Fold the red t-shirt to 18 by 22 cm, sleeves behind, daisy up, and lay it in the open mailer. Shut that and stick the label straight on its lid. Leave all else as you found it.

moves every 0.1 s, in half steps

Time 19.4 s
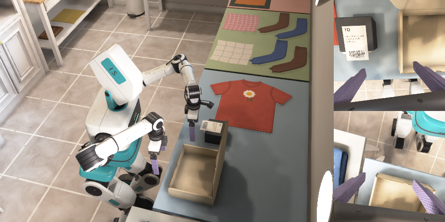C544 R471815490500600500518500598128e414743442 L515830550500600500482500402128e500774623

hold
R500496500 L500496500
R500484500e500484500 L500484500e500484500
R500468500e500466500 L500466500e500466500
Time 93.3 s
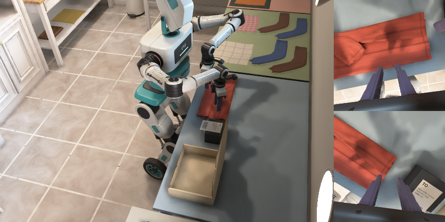C544 R550838601497600505514505401042e492758554 L540836647502600502464502407034e586755703

R528516506502532502500 L477514457502496498500
R526516506502530500500 L477516451502496498503
R520516507502530500500 L477518449502496498500
R516516505502528502500 L477518451502496498500
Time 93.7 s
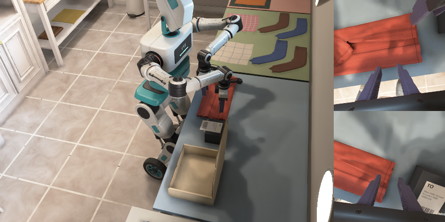C544 R556842602497600507487507401046e496760556 L535840635504600504467505406042e581757690

R512516503502520502500 L479520453500496496500
R508518503502512500500 L481520453500496496505e469504452
R506518504500506498500 L483520457500496498500
R506518504500504498500 L488518461500498498500
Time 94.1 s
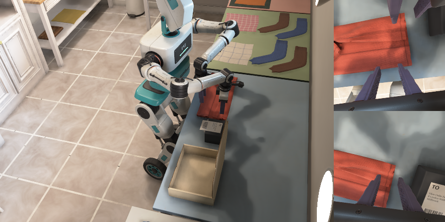C544 R558846603498600508479507403046e498762557 L531844626506600506470507405047e575759679

R504518504500504500500 L490518469500498498500
R504518502500504500500 L492518472500498498500
R504518502500504500500 L493518476500498500500
R502518502500504500500 L495518478
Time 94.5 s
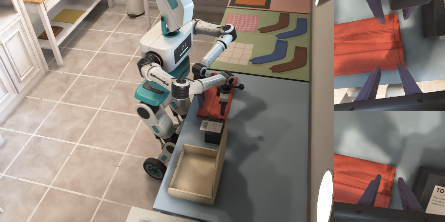C544 R559850604498600508475507403046e499764558 L529848620506600507472508404047e570762673

R502518502 L495518482
R502516500500502500500 L495518484
R502514500 L495518484
R502512502500502500500 L497516486
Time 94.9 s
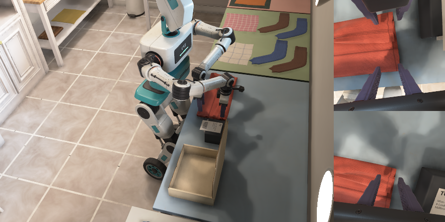C544 R559853604498600508474507404046e500766558 L528852616506600506472508404047e568765670

R502512502500504500500 L497516488
R500512500 L497514490
R500510500e502498502 L499514490
R500510500500502500500 L500514492
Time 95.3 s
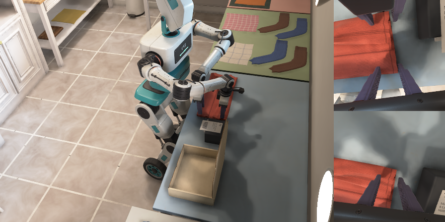C544 R559856604498600508472507404046e501767558 L528855614506600506472508404047e567767668

R502510500 L498512492
R500508500 L498510492
R500504500
hold
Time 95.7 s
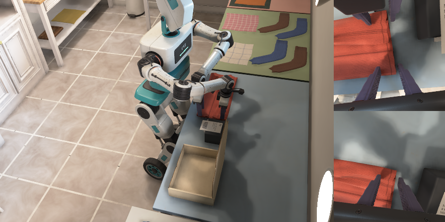C544 R559857604498600508472507404046e501767559 L528857613506600506471508404047e565769667

L500500500
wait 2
R500502500 L500504500
R500506500 L500506500
R500510500 L500510500
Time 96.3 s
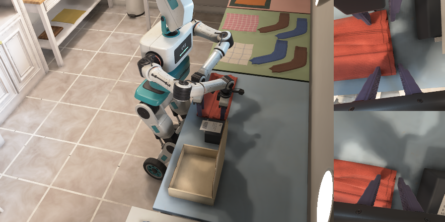C544 R559858604498600508472507404046e501768559 L528858613506600506472508404047e565769667

R500512498 L500514500
R500516498 L500516500
R498518500 L500518500
R498516500 L500516500
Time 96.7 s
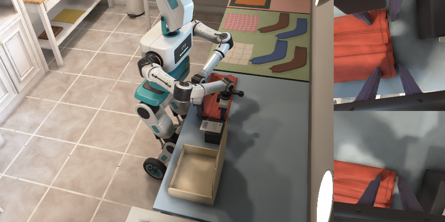C544 R559862604498600508472507404046e502770559 L528862613506600506471508404047e565771667

R500514500 L500514498
R500510498 L500510498
R500508498 L500508500
hold
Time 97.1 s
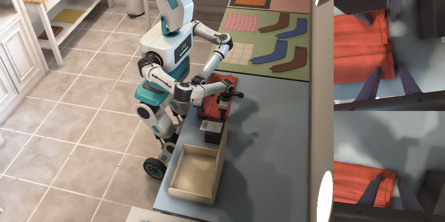C544 R559863604498600508472507404046e502771559 L528864613506600506472508404047e565772666

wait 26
R500502500 L500504500
R500504500
hold
L500506500
R500506500
hold
L500506500500500500500
hold
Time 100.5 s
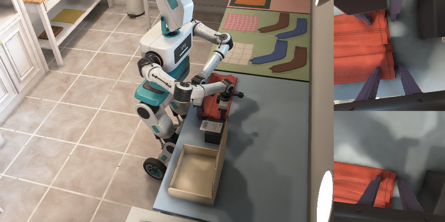C544 R559864604498600508471507404046e502771559 L528864613506600505472507404047e565772666

R500506500500500500495 L500506500500500500494
R500504502 L500506502
R500504504502500500500
L502504504
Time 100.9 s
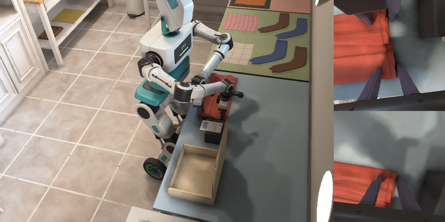C544 R559864604498600508471507404041e502771559 L528864613506600505472507404041e565772666

R500504504502500500494 L502504506502500500493
R500504506
R502504506502500500497 L502506502
R502504508504500500500 L502504504502500500500
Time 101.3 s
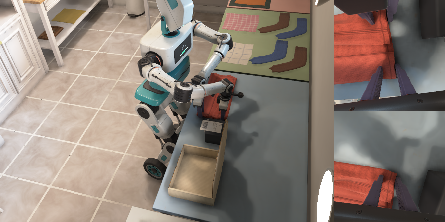C544 R559864604498600508471508405033e502771559 L528864613506600506472508404034e565772667

R502504506504500500495 L502504506502500498494
R502504508 L502506506502500498500
hold
R502504508504500500500 L502504504502500500500
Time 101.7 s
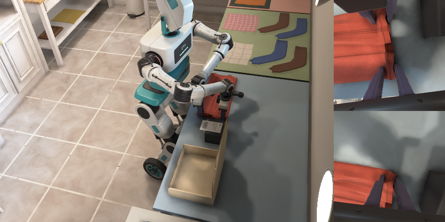C544 R560864605498600509471508405028e502771559 L528864614507599507472509404028e565772666

R502504508504500500494 L502504506502500500494
R503504510 L502506506502500500500
R502504506504500498500 L502504504502500500500
R502504508 L502504504504500500500
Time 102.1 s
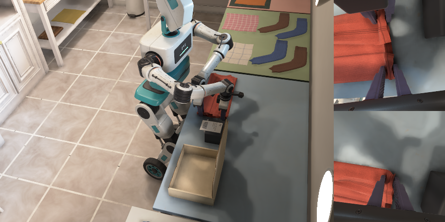C544 R560864606499599511471510405023e502772559 L528864615507599509472511405022e565772666

R502504508504500500493 L502504504504500500494
R503504510506500500500 L502504506
L502504504502500498500
R502504508506498498500 L502504504504500498500
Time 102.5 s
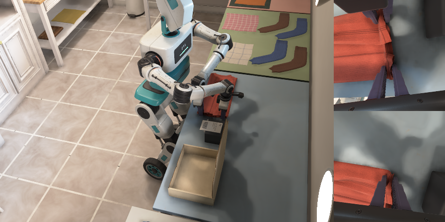C544 R560864606499599513471512405016e502772558 L528864616508599511472513405016e565772666

R502504508506498498492 L502504506504500498492
R503504510508500498492 L502504506506500498492
R500504506 L502506506506500500500e498514498
R500504506504500500500 L502506506504500500500e502522500
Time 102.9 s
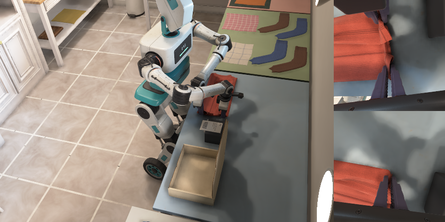C544 R560863607501599517471516406008e500773558 L529864616509599515472517405008e563773665

R502506508 L502506508e506518504
Le504510504
L502506504
hold
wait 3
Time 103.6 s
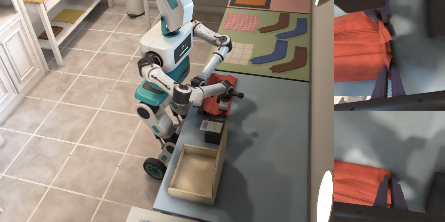C544 R560863608500599517471516406009e501773558 L529864617509598515472517405009e564775665

R500502504 L502502504
R500498504 L502498504
R502494504 L502494504
R502490504 L502490502
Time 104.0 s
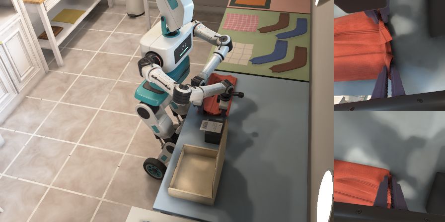C544 R561863609500598518471517406008e501773558 L529863618509598515472517406008e565775666

R502488504498500500500 L502488502498500500500
R502488504498500500495 L500488504
R502486504 L500486506
R500484506 L502484506498500500500
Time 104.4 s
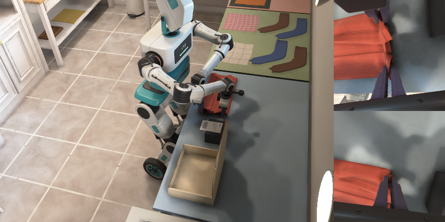C544 R561860609500599517471516406007e501771558 L529860619509599514472516405008e566773667

R502480508498500500500 L502480506
R505480510 L503480510498500502500
R505478512498500500500 L503478512
R503476514498500502500 L505476514
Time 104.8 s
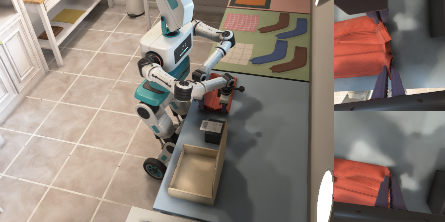C544 R562855612500599515471515405005e502769559 L530855621508599513472514405008e568770670

R505472516496500502500 L505472518498500500500
R507470522496500502500 L507470522496500502500
R508468528494500502500 L510468527494500502500
R510466531494500500500 L510464531494500502500
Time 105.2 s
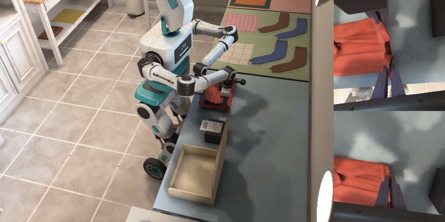C544 R563848617498599511471511405005e506765563 L532848626507599509472510405008e573766675

R512464537494500500500 L510464537496500500500
R512464539494500502500 L512466539496500500500
R513470541494500502500e528474538 L513470543496500502500
R513474543 L513474543496500502500
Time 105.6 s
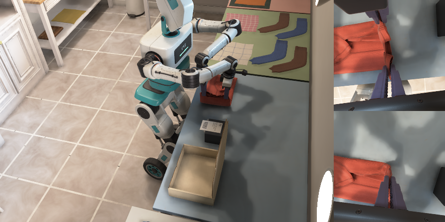C544 R566841626498600507471506405005e512760570 L534841635506600504471506404008e579761685

R513478541494500502500 L513478541496500502500
R512480539494500502500 L512482539496500502500
R512484539494500502500 L512484539494500502500
R512486537494500500500 L512486537494500502500
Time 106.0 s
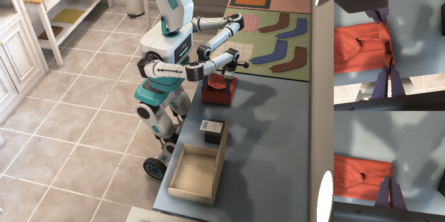C544 R568837635496600503471502404005e518757579 L537837644505600500471501404008e584759696

R512488535494500500500 L512488537496500502500
R510488535494498500500 L510490535496500502500
R510490531 L510490531
R510492529496500502500 L510492529498500500500
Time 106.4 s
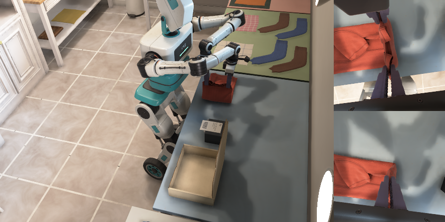C544 R571834642495600499472498404005e522755588 L539834651504600497471498404008e588758707

R508496528496500502500 L508494528496500500500
R508496526496500500500 L508496526
R507496522496500500500 L507496524498500502500
R505498518 L505498520
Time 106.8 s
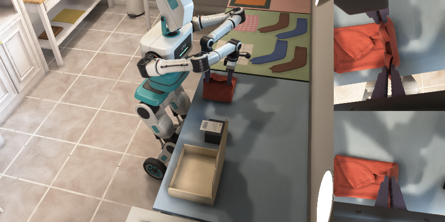C544 R572833647494600496471495404005e525755595 L541833657503600494471495404008e589758715

R505498516498500500500 L505500518498500500500
R505498516498500500500 L505498516498500500500
R505498516498500500500 L505498516e501492524
R505500512498500500500 L505500514e503494522
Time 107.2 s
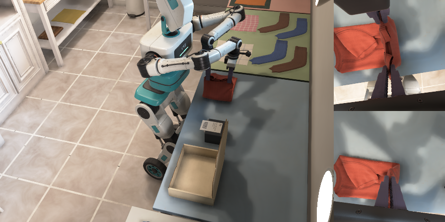C544 R573833651494600495471494404005e526755599 L542833660503600493471494404008e590758720

R502500506 L502500508
L500500502500500500500
R500500500
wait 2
R500500498
B500500502
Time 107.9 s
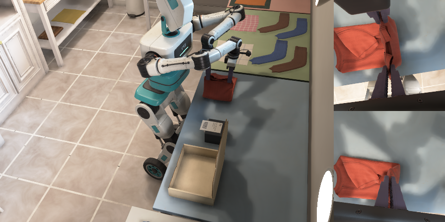C544 R573833651494600495471494404005e527755600 L542833661503600493471494404008e590758721

R500500498 L500500498498502500500 B500500504
R500500498 B500500505
R498500494498502500500 L498500496 B500500506
R498500492 L498500494500502500500 B500500508
